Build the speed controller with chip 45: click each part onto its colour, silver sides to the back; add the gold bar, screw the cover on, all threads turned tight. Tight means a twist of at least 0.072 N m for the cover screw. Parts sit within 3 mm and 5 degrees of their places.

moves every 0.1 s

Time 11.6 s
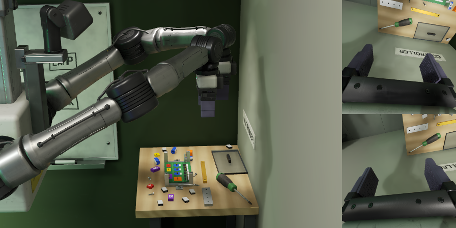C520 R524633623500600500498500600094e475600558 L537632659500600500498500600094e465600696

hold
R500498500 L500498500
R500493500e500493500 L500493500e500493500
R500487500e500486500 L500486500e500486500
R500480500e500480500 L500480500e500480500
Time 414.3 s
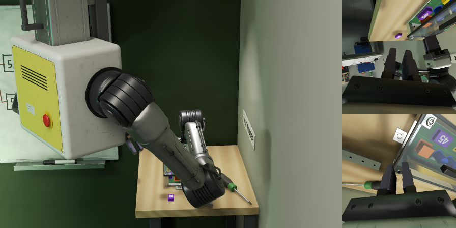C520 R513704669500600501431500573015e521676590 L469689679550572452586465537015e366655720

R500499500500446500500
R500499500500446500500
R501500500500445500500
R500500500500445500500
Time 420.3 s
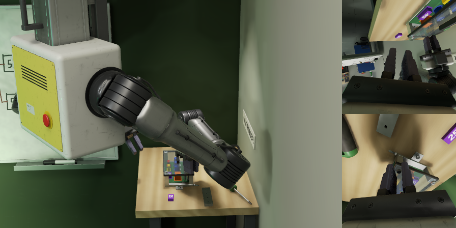C520 R514704669500600500427500432014e537661591 L469689679550572452586465537015e366655720

R500500500500445500500
R500500500500445500500
R500499500500445500500
R500499500500445500500
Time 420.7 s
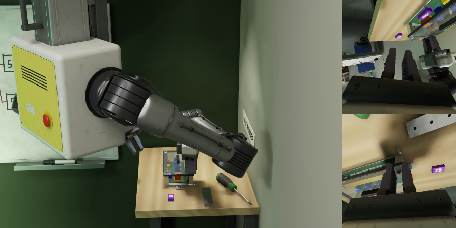C520 R513704669500600500497500400014e542654593 L469689679550572452586465537015e366655720

R500500500500446500500
R500500500500446500500
R500500500500445500500
R500499500500450500486
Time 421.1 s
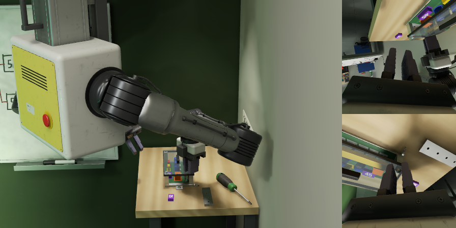C520 R513704669500600500568500427014e546647595 L469689679550572452586465537015e366655720

hold
R500500500500501500500e501497501
R500501500500528501500
R501500500500545500500
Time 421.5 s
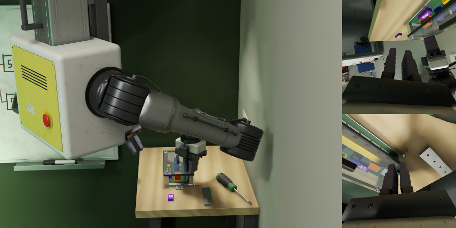C520 R513704669500600500574500432008e546646595 L469689679550572452586465537015e366655720

R501500500500553500500
R501500500500555500500
R501500500500555500500
R501500500500555500500
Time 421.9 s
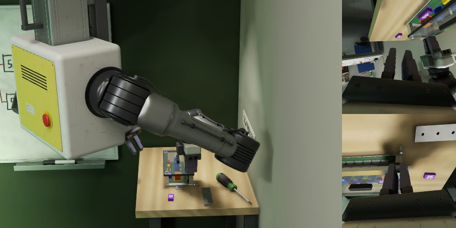C520 R513704669500600500506500400008e543652593 L469689679550572452586465537015e366655720

R501500500500555500500
R501500500500555500500
R501500500500555500500
R501500499500555500500
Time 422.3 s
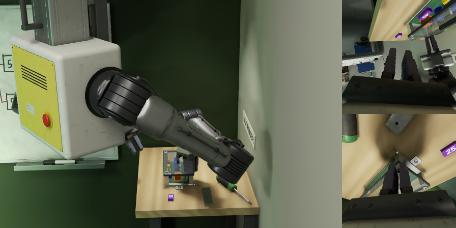C520 R513704669500600500434500425008e538660591 L469689679550572452586465537015e366655720

R501500499500555500500
R501500499500554500500
R500500499500555500500
R500500499500555501500
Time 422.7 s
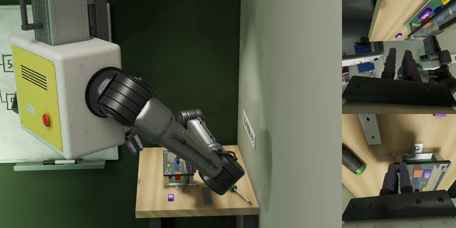C520 R513704669500600501400500494008e531667590 L469689679550572452586465537015e366655720

R500500499500555501500
R500500499500554501500
R500500499499555500500e480515500
R500500499499555500500
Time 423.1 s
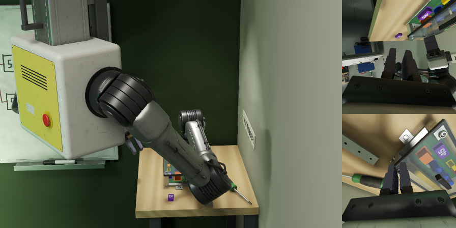C520 R513704669500600500425500566008e523674589 L469689679550572452586465537015e366655720

R500500499500554501500
R500500499500554500500
R500500499500555500500
R500500500500551500500
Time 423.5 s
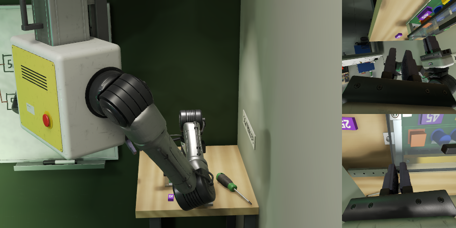C520 R514704669500600500494500600008e512681591 L469689679550572452586465537015e366655720

R500500499500533500500
hold
R500500500500502500500
hold
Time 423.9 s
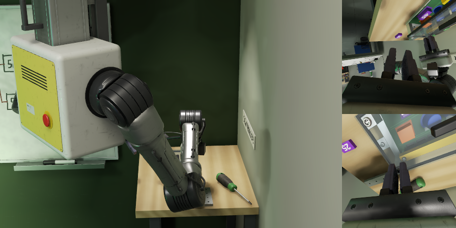C520 R514704669500600500523500597008e507683591 L469689679550572452586465537015e366655720

hold
R500500500500493500510
R500500500500485500507
R500500500500469500500e520492497
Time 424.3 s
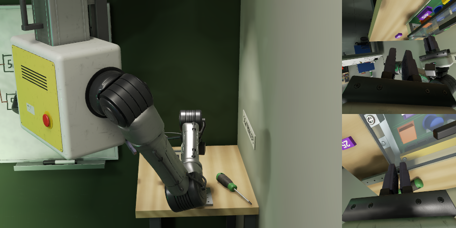C520 R514704669500600500514500599008e508682591 L469689679550572452586465537015e366655720

R500500500500455500500
R501500500500447500500
R500500500500446500500
R500500500500445500500
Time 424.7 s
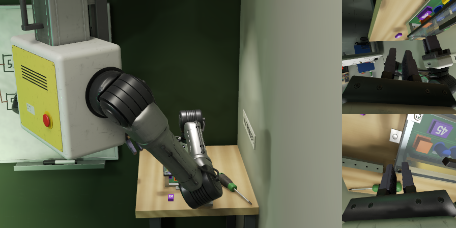C520 R514704669500600500447500585015e519677590 L469689679550572452586465537015e366655720

R500499500500445500500
R500499500500445500500
R500500500500446500500
R500500500500446501500
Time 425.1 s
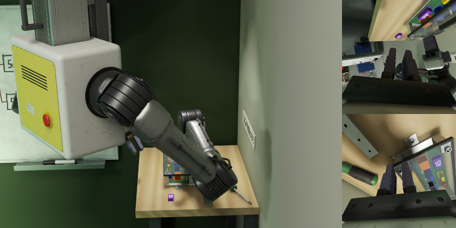C520 R513704669500600500403500522015e529670590 L469689679550572452586465537015e366655720

R500500500500446500500
R500499500500445500500
R500500500500445500500e519479505
R500500500500445500500
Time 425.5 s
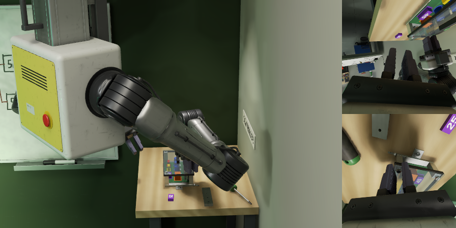C520 R513704669500600500415500447015e536662591 L469689679550572452586465537015e366655720

R501500500500446500500
R500499500500446500500
R500500500500445500500
R500500500500445500500
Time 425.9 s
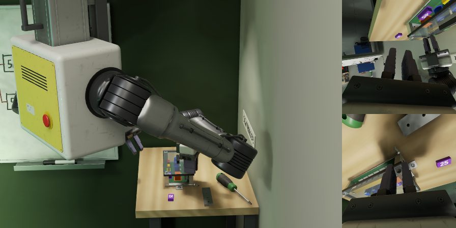C520 R513704669500600500477500403015e542654592 L469689679550572452586465537015e366655720

R500500500500445500500
R500499500500446500500
R500499500500445500500
R500500500500445500500
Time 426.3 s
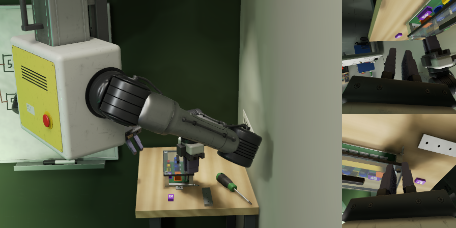C520 R514704669500600500553500415015e545648594 L469689679550572452586465537015e366655720

R500500500500450500485
R500500500500473500500
R499500500500501500500
R499500500500528500500
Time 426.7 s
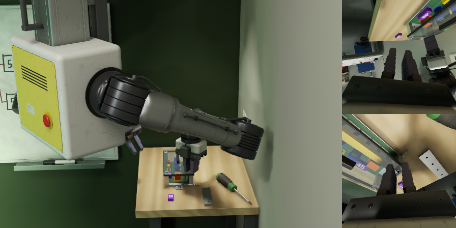C520 R514704669500600500581500442015e547645596 L469689679550572452586465537015e366655720

R499500500500545500500
R501500500500554500500
R501500500500555500500
R501500500500555500500
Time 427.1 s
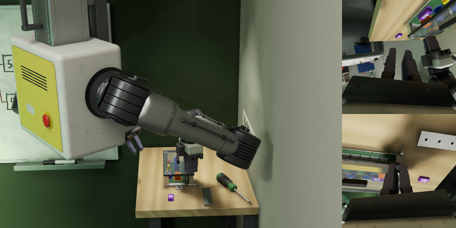C520 R513704669500600500524500403007e544651594 L469689679550572452586465537015e366655720

R501500500500555500500
R501500500500555500500
R500500499500555500500
R500500500500556500500
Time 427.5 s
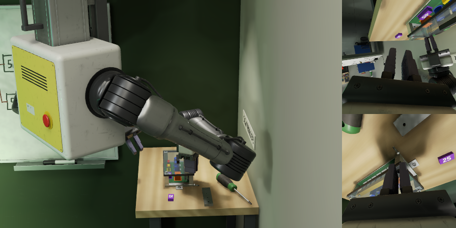C520 R514704669500600500449500414008e540658592 L469689679550572452586465537015e366655720

R500500500500556500500
R500500500500555500500
R500500501500555500500e486515497
R500500501500556500500
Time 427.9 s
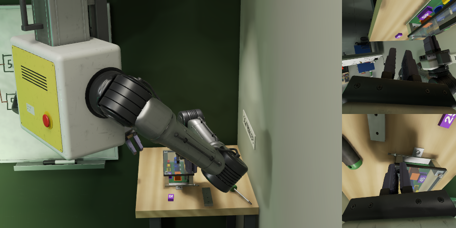C520 R513704669500600500403500475008e534665590 L469689679550572452586465537015e366655720

R500500501500556500500
R500500500500555500500
R500500500500555500500
R500500500500555500500
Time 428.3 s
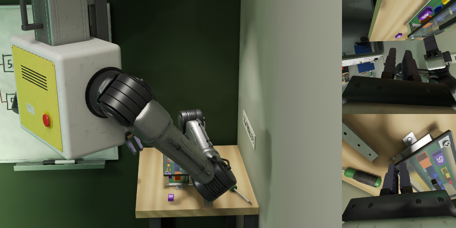C520 R513704669500600500414500552008e526672590 L469689679550572452586465537015e366655720

R500500500500555500500
R500500500500556500500
R501500500500554500500
R501500500500545500500e480511501
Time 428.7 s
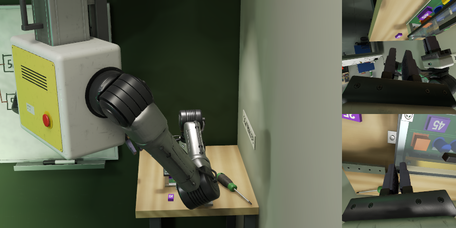C520 R513704669500600500476500597008e515679590 L469689679550572452586465537015e366655720

R500500500501535500500
R500500500501524500500
R500500499500516500500
R500500499500512500500
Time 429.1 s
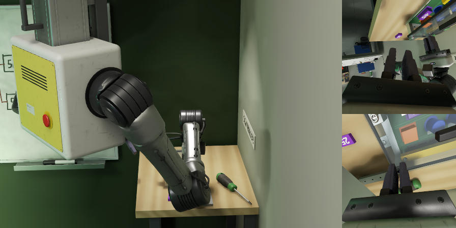C520 R514704669500600500514500599007e510682591 L469689679550572452586465537015e366655720

R500500499500510500500
R500500499500506500500
hold
hold
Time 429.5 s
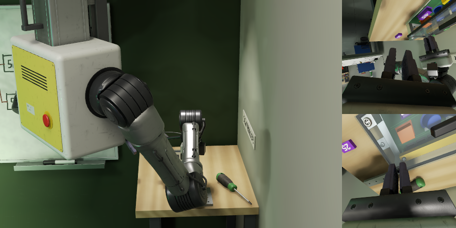C520 R513704669500600501523499597007e508682591 L469689679550572452586465537015e366655720

R500500499500500500510
R500500499500500500509
hold
hold
hold
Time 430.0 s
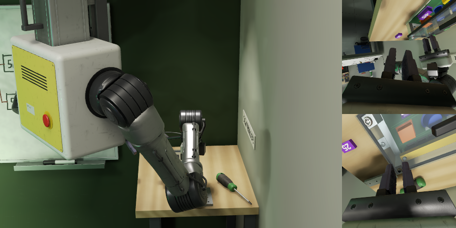C520 R514704669500600500523500597016e508682591 L469689679550572452586465537015e366655720

hold
R500499500
R500496500
R500489499501500500500 L503501500502502499505
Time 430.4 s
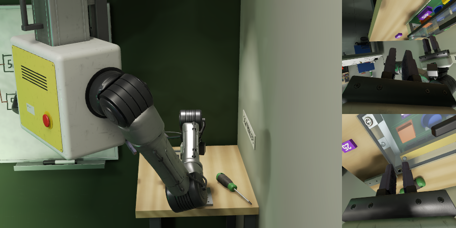C520 R513703669500600500523499597016e508682591 L469689679550572452586465537015e366655720

R501482495503500500500 L508502499506505499500
R502482485508500501500 L516503497511511498500
R504487471516500501500 L525505495518518497500
R505493459523500502500e499519433 L531507493522523497500
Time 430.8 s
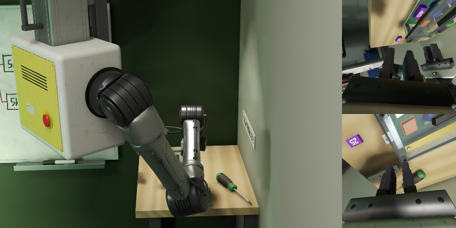C520 R514697663500599513523488596016e508685583 L475691678546577456589458518020e375660721

R505497451527500502500e494517416 L533508492523526498500
R505498449529500502500 L534508494522527498500
R505498450529500502500 L534508495522528499500
R504497457525500501500 L533508494521529500500
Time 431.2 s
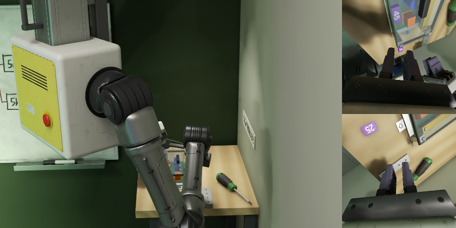C520 R516695643498586550524451584016e503690547 L489694675534588468585457469020e398664721

R503497469518500500500 L534507494519530501500
R502498483510500500500 L534506495518531502500
L534506496517531503500
R501500499501500500500 L534507495516532504500
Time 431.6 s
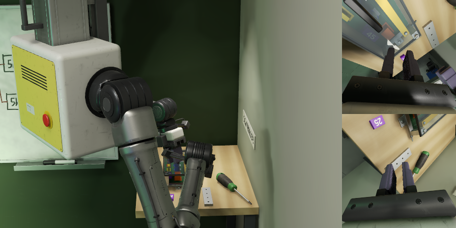C520 R516694634498576565524438574016e498688530 L503697672520596480562472426020e422662720

L534507494515532506500
L533506494514532506500
L532505494512531507500
L527505496509527506500
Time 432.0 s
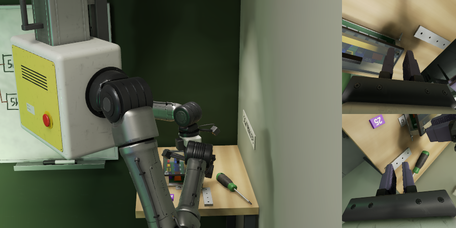C520 R516694634498576565523437574016e498688530 L516700670506600494523493403020e444655715

L520503497506519505500
L511502498504511503500
L504501499
L500501500500501500500
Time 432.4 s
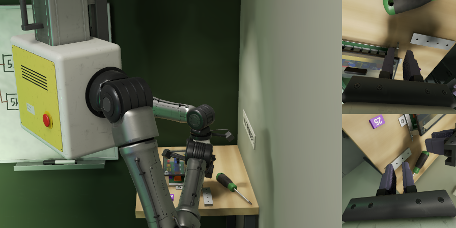C520 R516694634498576565523437574016e498688530 L522701668500600501504501400020e452652711

hold
hold
L500500500500500500500
hold
L500502500500501500500
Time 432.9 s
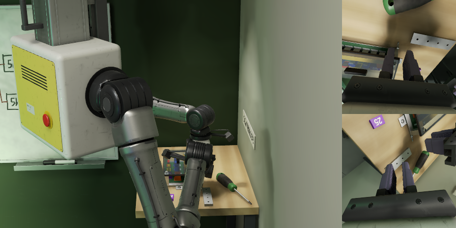C520 R516694634498576565524437574016e498688530 L522701669500600500504500400020e452652711

L500503500
L500507500
L500511500
L500515500
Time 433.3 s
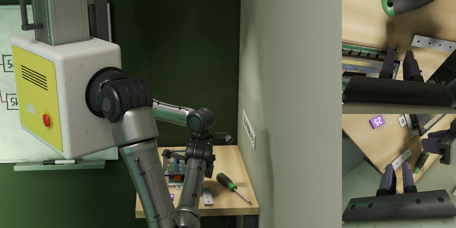C520 R516694634498576565524437574016e498688530 L522705669500600500503500400020e452653711

L500516500500501500500
L500517500
L500517500
L500517500
